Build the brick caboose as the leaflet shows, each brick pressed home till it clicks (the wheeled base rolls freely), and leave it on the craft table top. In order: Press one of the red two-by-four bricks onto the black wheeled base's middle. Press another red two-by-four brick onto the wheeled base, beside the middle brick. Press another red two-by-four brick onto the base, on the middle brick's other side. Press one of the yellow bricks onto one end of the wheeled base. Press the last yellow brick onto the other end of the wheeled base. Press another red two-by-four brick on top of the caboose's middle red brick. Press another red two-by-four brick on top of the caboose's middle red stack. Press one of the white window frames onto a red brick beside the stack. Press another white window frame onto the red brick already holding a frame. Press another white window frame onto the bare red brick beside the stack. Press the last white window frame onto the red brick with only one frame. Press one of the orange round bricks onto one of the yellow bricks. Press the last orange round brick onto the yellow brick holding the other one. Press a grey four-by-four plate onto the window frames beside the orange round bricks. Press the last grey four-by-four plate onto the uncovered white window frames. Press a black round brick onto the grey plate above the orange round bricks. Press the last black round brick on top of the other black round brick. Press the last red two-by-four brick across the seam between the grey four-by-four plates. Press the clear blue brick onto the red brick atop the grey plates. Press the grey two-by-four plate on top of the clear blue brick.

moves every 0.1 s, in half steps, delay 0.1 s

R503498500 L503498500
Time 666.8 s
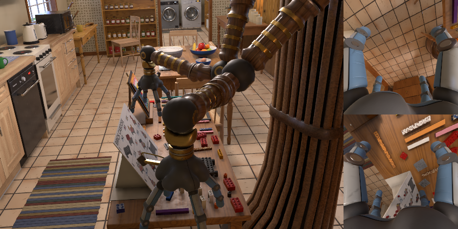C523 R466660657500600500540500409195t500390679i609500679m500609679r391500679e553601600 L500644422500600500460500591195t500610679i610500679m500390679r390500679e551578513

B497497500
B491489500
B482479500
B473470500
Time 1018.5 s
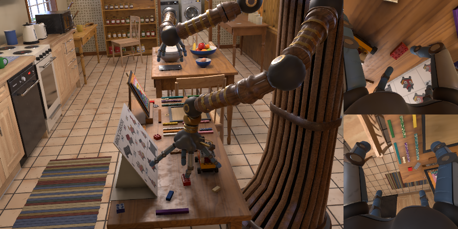C523 R495630809500600500417500444195t500390679i609500679m500609679r391500679e496577706 L506691552486599499512501401077t500548679i645500659m500452678r354500658e584571491

L503504500
L503512500
L503522500
L504528502
L504532502
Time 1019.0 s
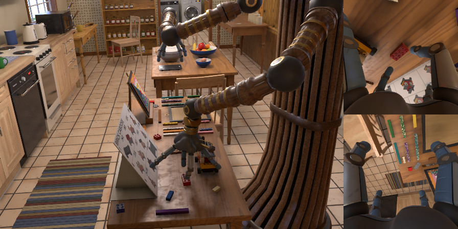C523 R495630809500600500417500444195t500390679i609500679m500609679r391500679e496577706 L506695552486599499512501401077t500548679i645500659m500452678r354500658e584575493

L503532500498500501500
L503528500
L503522500
L502514499
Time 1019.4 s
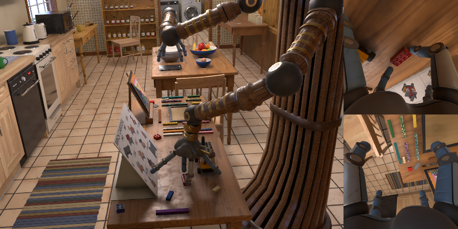C523 R495630809500600500417500444195t500390679i609500679m500609679r391500679e496577706 L506702553486599498512500401077t500548679i645500659m500452678r354500658e584579495

L502506499
L504502499
Lr499500499
Lr500500499
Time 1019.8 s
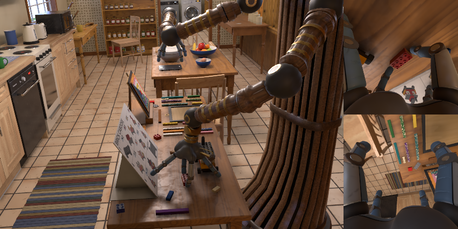C523 R495630809500600500417500444195t500390679i609500679m500609679r391500679e496577706 L506703552486599498512500401077t500548679i645500659m500452678r354500658e584580495

L502498499t500498500m500502500
Lt500492500m500508500
Lt500495500i501500499m500504500r499500500
Lt500494498i499500500m500509497r500500501
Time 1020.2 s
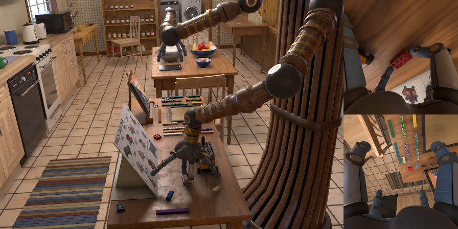C523 R495630809500600500417500444195t500390679i609500679m500609679r391500679e496577706 L506703552486599498512500401068t500544679i645500659m500456679r355500657e584579495

Lt500499500i501500499m500501500r500500501
Lt500496501m500503501
Lt500498500m500503500
Lt500488495i500500499m500518493r503500502
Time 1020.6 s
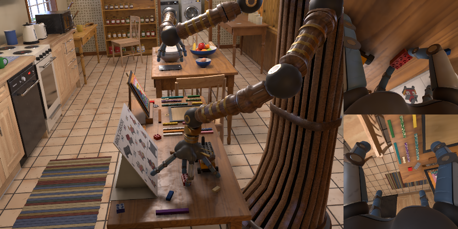C523 R495630809500600500417500444195t500390679i609500679m500609679r391500679e496577706 L506703552486599498512500401062t500540679i643500661m500459679r355500659e584579495

Lt500480490i495500504m500529486r506500505
L502494499i492500506m500529487r509500507
L502490499t500480491i493500505m500530486r507500505
L503482500t500479491i495500503r505500504e490486500
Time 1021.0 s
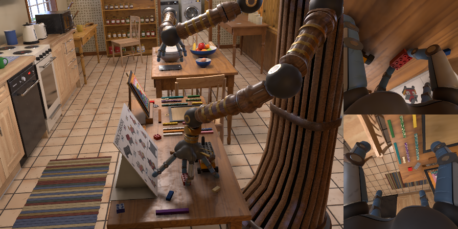C523 R495630809500600500417500444195t500390679i609500679m500609679r391500679e496577706 L506703552486599498512500401057t500538677i633500668m500461677r366500667e584579495

L503476500i499500501r502500501
L502468499m500530486
L502464499
L502462499t500480491i501500499r504500503
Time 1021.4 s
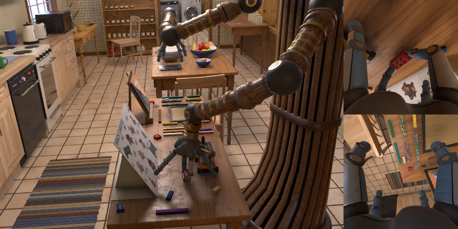C523 R495630809500600500417500444195t500390679i609500679m500609679r391500679e496577706 L506697553486599498512500401057t500538678i629500671m500461677r371500671e584575493

L502466499r506500504
L503474500m500529486r505500503
L503484500r499500499
L502490499r499500499
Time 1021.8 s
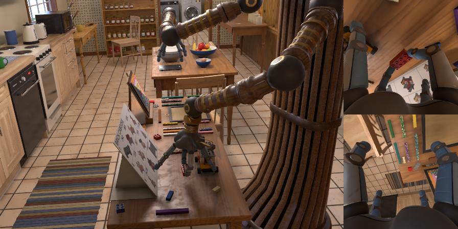C523 R495630809500600500417500444195t500390679i609500679m500609679r391500679e496577706 L506691553486599498512500401057t500538678i624500674m500461677r376500674e584572491

Lr501500500
hold
Lr504500502
L504496499r505500502
L503484498
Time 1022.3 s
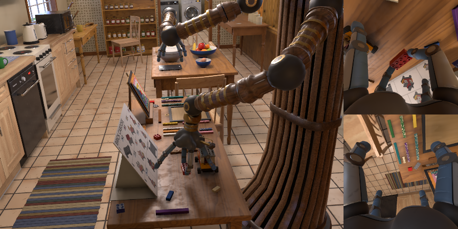C523 R495630809500600500417500444195t500390679i609500679m500609679r391500679e496577706 L506690552486599498512500401057t500538678i624500674m500461677r377500674e584571491

L504466495r504500502
L508448490500494500500r504500502e501468487
L511438485502486499500e505462482
L514440478502476499500e513472481
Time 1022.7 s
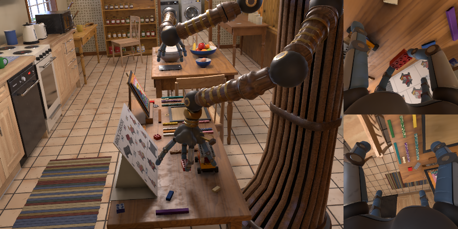C523 R495630809500600500417500444195t500390679i609500679m500609679r391500679e496577706 L506681551486599498515500401057t500538678i624500674m500461677r383500677e586565487

L518446473499468498500
L521450468499464498500
L526456467500464500500
L531460464500464500500
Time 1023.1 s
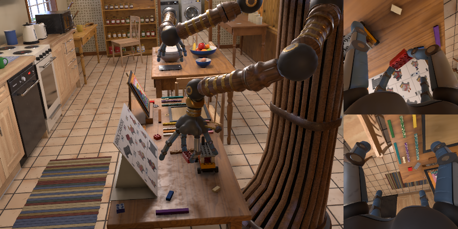C523 R495630809500600500417500444195t500390679i609500679m500609679r391500679e496577706 L510670545487599494539500408057t500538678i624500674m500461677r384500677e592561482

L534462469500466500500
L532466497500466500500e511492492
L527474528500464497500
L517486549500464497500
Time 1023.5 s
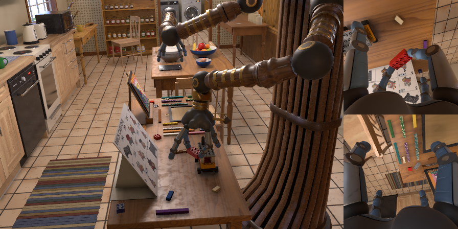C523 R495630808500600500417500444195t500390679i609500679m500609679r391500679e496577707 L517662542489599491562500422057t500538678i624500674m500461677r384500677e596560480

L509494557499466498500
L507496561499466498500
L507498561500464500500
L507500561500464500500
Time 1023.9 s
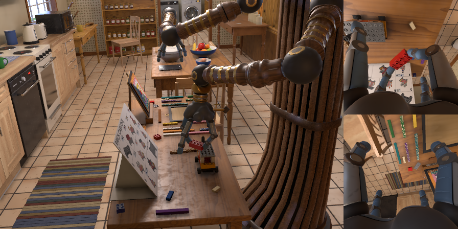C523 R495630809500600500417500444195t500390679i609500679m500609679r391500679e496577706 L519660554493599489581499442057t500538678i624500674m500461677r384500677e589567486

L508500560500466500500e459528539
L511500561500466500500
L515502560500466500500
L523506557500466500500
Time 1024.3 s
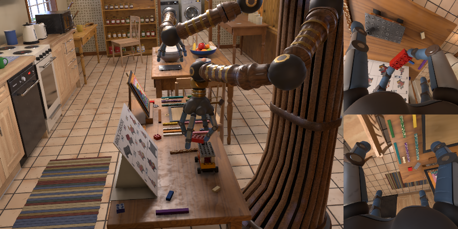C523 R495630809500600500417500444195t500390679i609500679m500609679r391500679e496577706 L520661568496599487594499466057t500538678i624500674m500461677r384500677e582574494

L530508553500466500500
L536510541500468500500
L538514530500470500500e501532519
L533518519500476500500
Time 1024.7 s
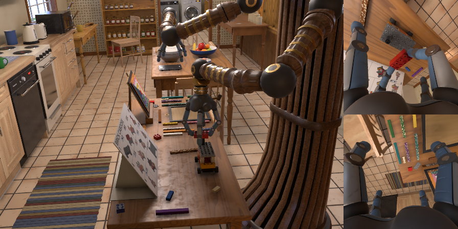C523 R495630809500600500417500444195t500390679i609500679m500609679r391500679e496577706 L526662578499599486599499488057t500538678i624500674m500461677r384500677e581581499

L522520511500482500500
L512518504500488500500
L507512500500492500500
hold
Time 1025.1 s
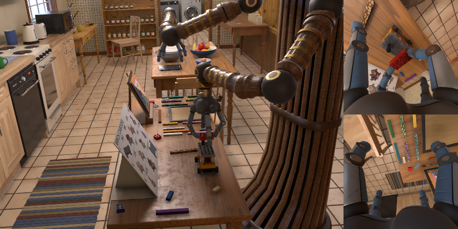C523 R495630809500600500417500444195t500390679i609500679m500609679r391500679e496577706 L531667581501599486600499504057t500538678i624500674m500461677r384500677e583587501

hold
hold
L502504499
L500510497
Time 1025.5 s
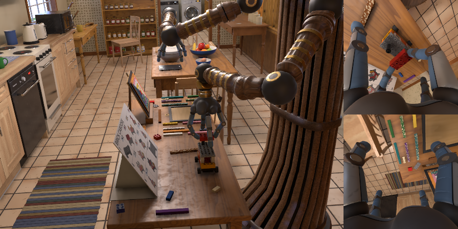C523 R495630809500600500417500444195t500390679i609500679m500609679r391500679e496577706 L531667581501599486600499505057t500538678i624500674m500461677r384500677e583587501

L500516497498500501500
L502522499
L502526499
L502526499
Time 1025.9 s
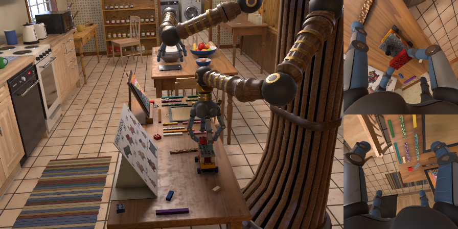C523 R495630809500600500417500444195t500390679i609500679m500609679r391500679e496577706 L530673580501599485600499505057t500538678i624500674m500461677r384500677e583589502

L502522499501500502500
L503518498e500502503
L504512499
L503506500
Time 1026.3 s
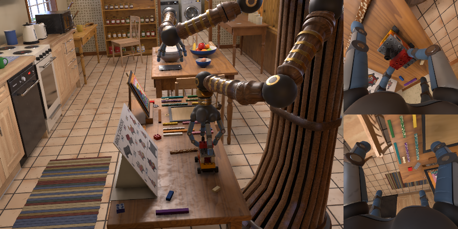C523 R495630809500600500417500444195t500390679i609500679m500609679r391500679e496577706 L530677580501599486600500505057t500538678i624500674m500461677r384500677e584590503

L503502500
L502502499
L503502498
L504502499
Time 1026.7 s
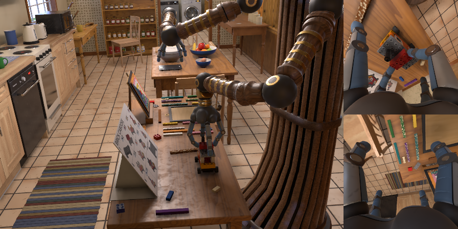C523 R495630809500600500417500444195t500390679i609500679m500609679r391500679e496577706 L530678580501599486600500505057t500538678i624500674m500461677r384500677e584591503

L503502500
L502502499
L502502499
hold
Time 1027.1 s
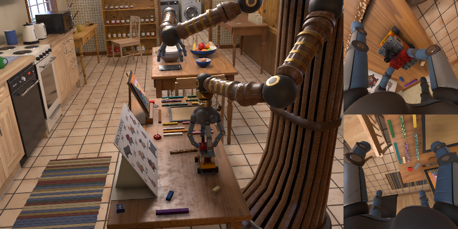C523 R495630809500600500417500444195t500390679i609500679m500609679r391500679e496577706 L530679580501599486600500505057t500538678i624500674m500461677r384500677e584591503

hold
hold
L503504498
L503506498
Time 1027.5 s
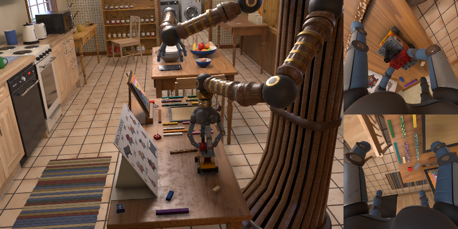C523 R495630809500600500417500444195t500390679i609500679m500609679r391500679e496577706 L530679580501599486600500505057t500538678i624500674m500461677r384500677e584591503

L502508499
L502512499
L503514498
L503516498m501530486
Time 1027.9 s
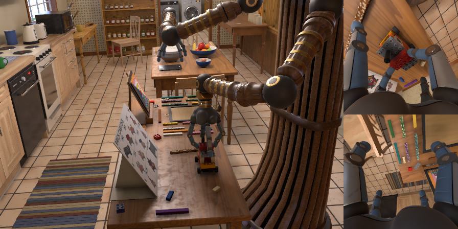C523 R495630809500600500417500444195t500390679i609500679m500609679r391500679e496577706 L530679581501599486600500505057t500538677i624500674m499462677r384500677e584591503

L503518498
L503520498
L503520498
L503520498
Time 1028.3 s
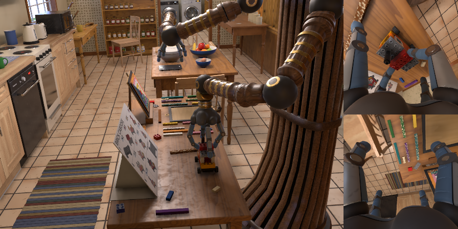C523 R495630809500600500417500444195t500390679i609500679m500609679r391500679e496577706 L530680581501599486600500505057t500538678i624500674m499462676r384500677e584592503

hold
hold
L505512497
L505504497
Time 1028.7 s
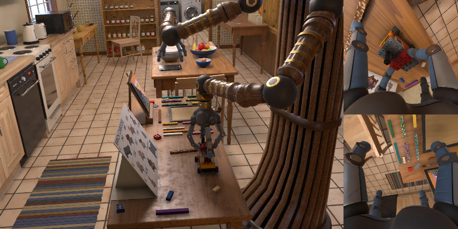C523 R495630809500600500417500444195t500390679i609500679m500609679r391500679e496577706 L530680581501599486600500505057t500539678i624500674m499462676r384500677e584592503

L503500498
L503498498
L504498499
L504498499
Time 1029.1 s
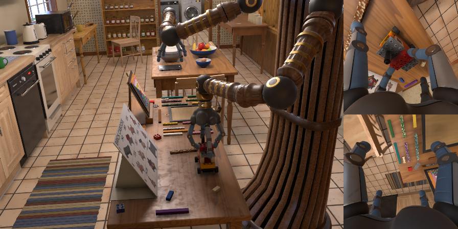C523 R495630809500600500417500444195t500390679i609500679m500609679r391500679e496577706 L530680580501599486600500505057t500539678i624500674m499462677r384500677e584592503

hold
hold
Lt500483493i504500498m500523490
Lt500494498i501500499m500508497
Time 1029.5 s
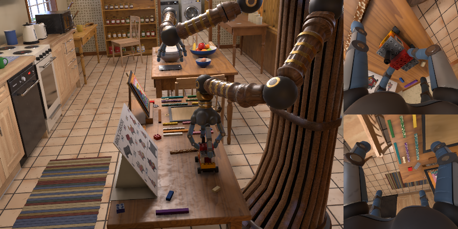C523 R495630809500600500417500444195t500390679i609500679m500609679r391500679e496577706 L530680580501599486600500505057t500539678i624500674m500462677r384500677e585592503

Lt500501500i499500500m500499500
Lt500501500i499500501m500499500
Lt500502500m500499500
Lt500502500m500498500
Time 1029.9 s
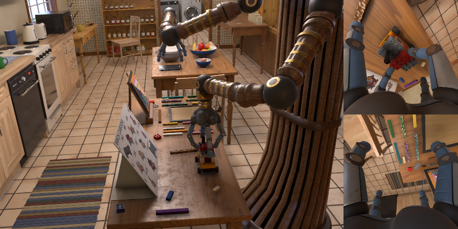C523 R495630809500600500417500444195t500390679i609500679m500609679r391500679e496577706 L530680580501599486600500505062t500541678i625500674m500460677r384500677e585592503

Lt500503500i502500499m500497500r496500498
hold
Lt500502500i507500495r489500494
Lt500502500i512500491m500498501r483500490
Li510500492m500497501r483500490
